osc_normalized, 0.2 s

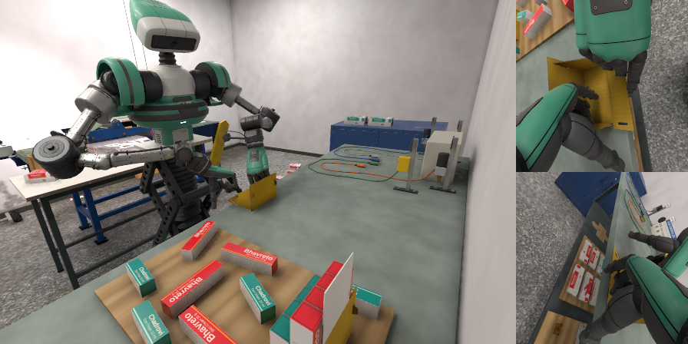R 374 -69 7, 32 0 -95, 14 99 5, 71, tips 15 -12 123, 17 105 124, 6 44 74, -10 40 66, -22 39 60. L 426 40 33, -1 39 -92, -48 80 34, 73, tips 15 12 123, 15 -108 122, 6 -43 74, -10 -40 66, -21 -39 59. Base. Camera 965 -585 376, -62 71 -33, 76 64 -5

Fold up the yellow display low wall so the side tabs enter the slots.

[0.066, 0.002, 0.079, 0.010, -0.002, 0.003, -0.46, 0.000, 0.000, 0.000, -0.002, 0.007, 0.000, 0.000, 0.000, 0.000, 0.000, 0.000, 0.000, 0.000, 0.000, 0.000, 0.000, 0.000, 0.000, 0.000, 0.000, 0.000, -0.58, 0.000, 0.000, 0.000, 0.000, 0.000, 0.000, 0.000, 0.000, 0.000, 0.000, 0.000, 0.000, 0.000, 0.000, 0.000, 0.000, 0.000, 0.000]
